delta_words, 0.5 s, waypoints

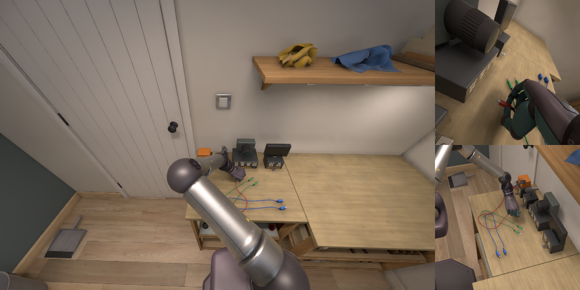R 126 772 528, 2 99 14, 100 0 -8, 0, tips 18 37 105, 19 56 107, 7 45 63, -10 42 56, -22 42 51. Base. Camera 801, 0 68 73, 100 0 0

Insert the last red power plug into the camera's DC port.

R right 2 away 47 ccw 1t503518489i504482488m500499500r500500500l501499501 B500500500
